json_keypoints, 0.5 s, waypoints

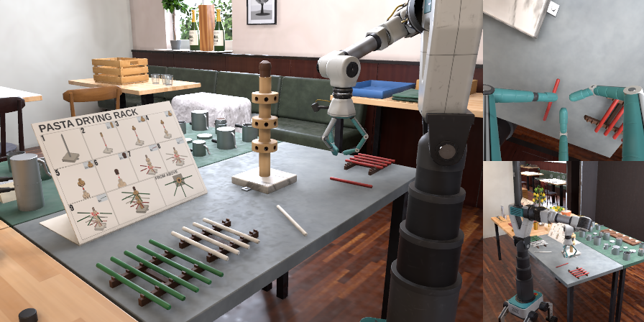R 245 -335 64, 0 -1 -100, -51 -86 1, 24, tips 0 -19 167, 16 9 167, -16 9 167. Base. Camera 172 1029 470, 27 -92 -29, -96 -28 -1
{"arm": {"points": [245.7, -334.4, 183.6, 256.8, -316.5, 63.4, 234.1, -354.5, 63.8], "thumb": [0.0, -18.6, 167.3], "index": [15.9, 9.3, 167.3], "middle": [-16.1, 9.3, 167.2]}, "base": [0.0, 0.0, 0.000]}

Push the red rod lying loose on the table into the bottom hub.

{"arm": {"points": [212.7, -308.1, 115.2, 220.9, -287.3, -4.8, 205.2, -329.2, -4.8], "thumb": [0.0, -18.7, 167.4], "index": [16.4, 9.7, 167.5], "middle": [-16.1, 9.4, 167.3]}, "base": [0.2, -0.1, 0.000]}
